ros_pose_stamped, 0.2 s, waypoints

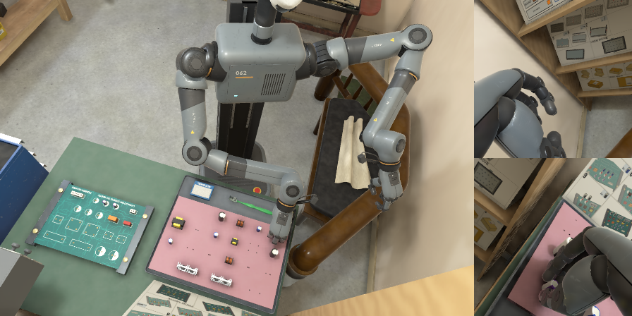R 565 57 32, 0 0 -100, 92 -39 0, 9, tips 17 33 124, 25 58 125, 6 58 125, -13 40 67. L 511 379 183, 1 0 -100, -97 -26 -1, 11, tips 17 -28 107, 26 -65 109, 6 -44 75, -13 -40 66. Base. Camera 863 -225 1164, -48 13 -87, 11 99 8
right_pose: {position: {x: 0.5653, y: 0.0569, z: 0.0320}, orientation: {x: 0.833, y: 0.554, z: 0.000, w: 0.000}}
right_gripper: {position: 0.0092}
right_thumb: {thumb_x: 0.0172, thumb_y: 0.0326, thumb_z: 0.1235}
right_index: {index_x: 0.0245, index_y: 0.0584, index_z: 0.1248}
right_middle: {middle_x: 0.0056, middle_y: 0.0582, middle_z: 0.1249}
right_ring: {ring_x: -0.0131, ring_y: 0.0403, ring_z: 0.0665}
left_pose: {position: {x: 0.5114, y: 0.3787, z: 0.1830}, orientation: {x: -0.793, y: 0.610, z: -0.005, w: 0.003}}
left_gripper: {position: 0.0107}
left_thumb: {thumb_x: 0.0169, thumb_y: -0.0275, thumb_z: 0.1075}
left_index: {index_x: 0.0256, index_y: -0.0655, index_z: 0.1091}
left_middle: {middle_x: 0.0056, middle_y: -0.0439, middle_z: 0.0751}
left_ring: {ring_x: -0.0131, ring_y: -0.0402, ring_z: 0.0661}
base: {forward: 0.0000, left: 0.0000, turn_left: 0.000}

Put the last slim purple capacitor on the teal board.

right_pose: {position: {x: 0.5654, y: 0.0567, z: 0.0322}, orientation: {x: 0.833, y: 0.554, z: 0.000, w: 0.000}}
right_gripper: {position: 0.0000}
right_thumb: {thumb_x: 0.0172, thumb_y: 0.0366, thumb_z: 0.1235}
right_index: {index_x: 0.0235, index_y: 0.0530, index_z: 0.1248}
right_middle: {middle_x: 0.0056, middle_y: 0.0522, middle_z: 0.1249}
right_ring: {ring_x: -0.0133, ring_y: 0.0402, ring_z: 0.0659}
left_pose: {position: {x: 0.5114, y: 0.3786, z: 0.1830}, orientation: {x: -0.793, y: 0.610, z: -0.005, w: 0.003}}
left_gripper: {position: 0.0108}
left_thumb: {thumb_x: 0.0173, thumb_y: -0.0275, thumb_z: 0.1078}
left_index: {index_x: 0.0259, index_y: -0.0655, index_z: 0.1091}
left_middle: {middle_x: 0.0056, middle_y: -0.0437, middle_z: 0.0747}
left_ring: {ring_x: -0.0134, ring_y: -0.0401, ring_z: 0.0658}
base: {forward: 0.0000, left: -0.0001, turn_left: 0.000}
